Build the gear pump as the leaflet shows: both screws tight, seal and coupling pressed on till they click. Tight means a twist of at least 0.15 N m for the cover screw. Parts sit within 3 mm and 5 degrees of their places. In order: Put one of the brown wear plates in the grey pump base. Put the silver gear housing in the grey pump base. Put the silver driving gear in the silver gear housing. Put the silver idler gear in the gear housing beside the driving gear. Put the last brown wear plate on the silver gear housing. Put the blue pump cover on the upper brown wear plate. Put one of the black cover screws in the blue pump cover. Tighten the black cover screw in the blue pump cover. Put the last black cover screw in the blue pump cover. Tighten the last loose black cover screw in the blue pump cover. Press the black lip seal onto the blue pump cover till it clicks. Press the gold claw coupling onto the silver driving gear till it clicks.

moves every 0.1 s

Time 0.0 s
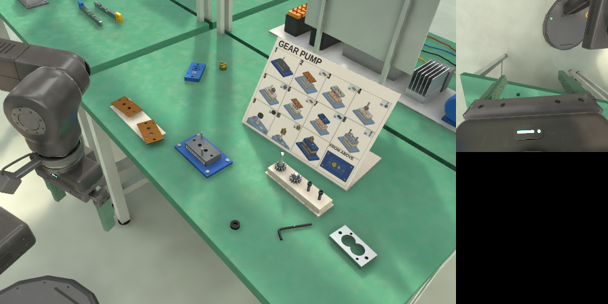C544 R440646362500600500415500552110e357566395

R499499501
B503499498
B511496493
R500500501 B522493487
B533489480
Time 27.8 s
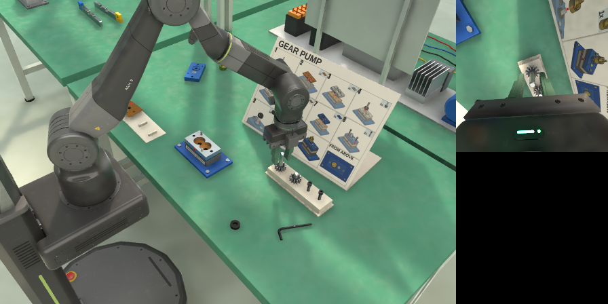C544 R542709457500600500591500542032e474588455

hold
R499499500500500500468
hold
hold
hold
hold
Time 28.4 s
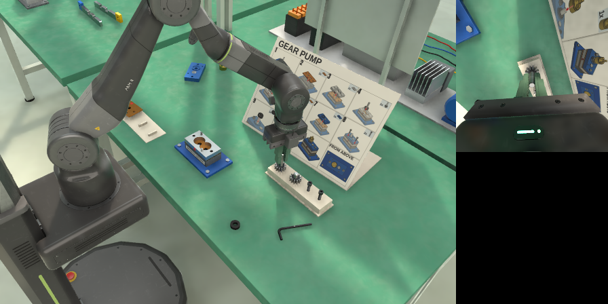C544 R542709457500600500591500542012e474588455

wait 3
R499492500
R497483501
R488475504
R476472508
R464474513
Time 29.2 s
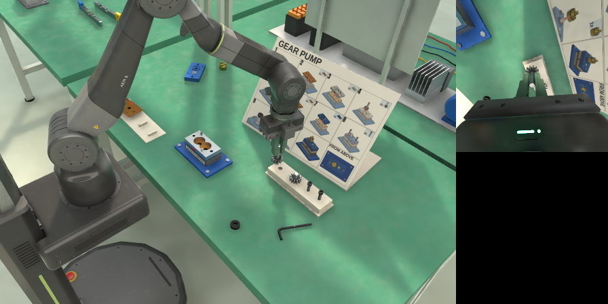C544 R537701458500600500591500542012e466582454

R454479516
R449485518
R448488519500500500500
R448490519
R448491518
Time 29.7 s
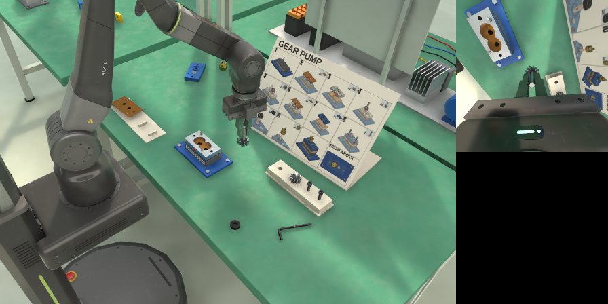C544 R512693468500600500591500542012e445571454

R448492518
R448494518
R450499518
R455506517
R470516511
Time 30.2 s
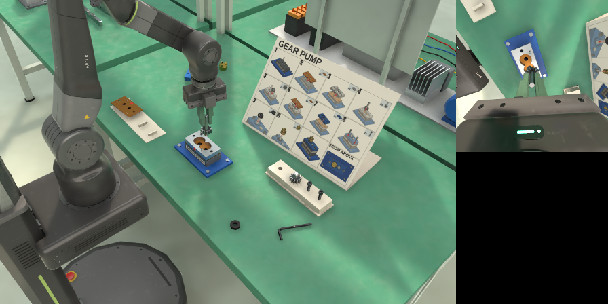C544 R485692477501600500591500542012e427566452

R486522505
R496519502
R499512500
R499505500
R500502500
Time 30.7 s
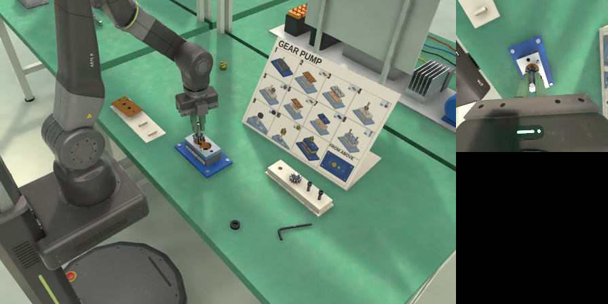C544 R482700478500600500591500542012e431567456

hold
hold
R499499499
hold
hold
hold
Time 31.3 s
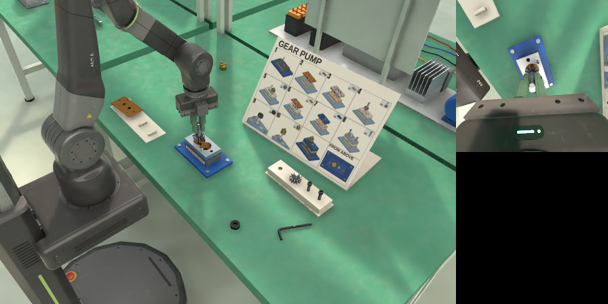C544 R482700478500600500591500542012e431568456

R500500500
hold
R500500499
R500499499
hold
hold
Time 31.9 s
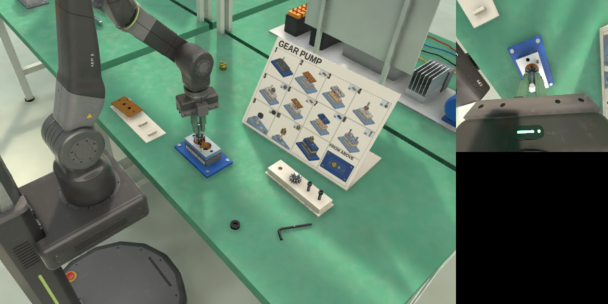C544 R482701478500600500591500542012e431568457

R499502500
R499505500
R500506500
R500504500
R499502500
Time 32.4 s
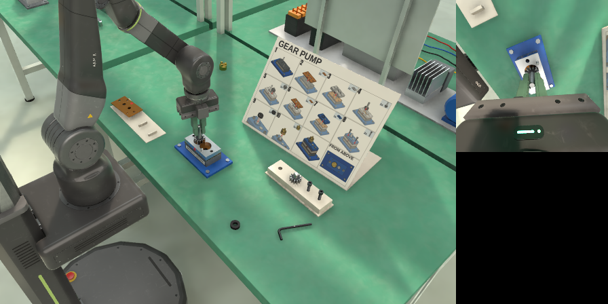C544 R482703478500600500591500542012e433568458

hold
hold
hold
R500503499
R500506499
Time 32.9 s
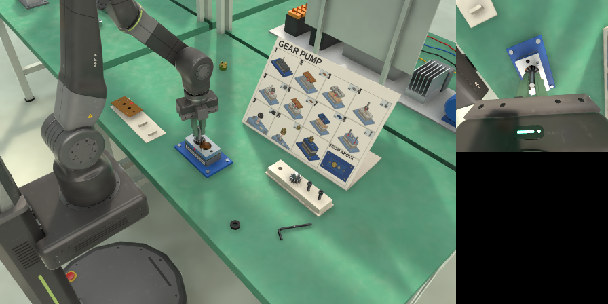C544 R482704478500600500591500542012e433569459

R500507500
R500505500
hold
hold
R499501500500500500514
R499501500500500500511
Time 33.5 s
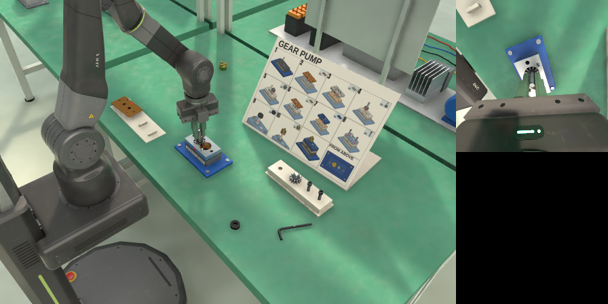C544 R482706478500600500591500542012e435569460

hold
hold
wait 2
R500499499
hold
hold
